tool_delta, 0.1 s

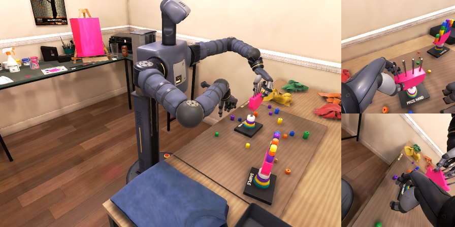R 295 563 972, 3 100 4, 65 -6 76, 52, tips 15 13 124, 24 80 125, 6 80 126, -10 40 66, -22 39 60. L 472 465 994, -25 91 -34, -74 5 67, 23, tips 15 -27 124, 23 -65 126, 6 -65 125, -10 -43 56, -22 -42 51. Base. Camera 1458, 1 51 86, 100 -1 0

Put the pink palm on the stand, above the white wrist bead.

R500499500500500500501t500500500i500499500m500500500r500500500l500500499 L498500505500500500485t502479493i499511497m500509497r500500500l501501501 B500500500
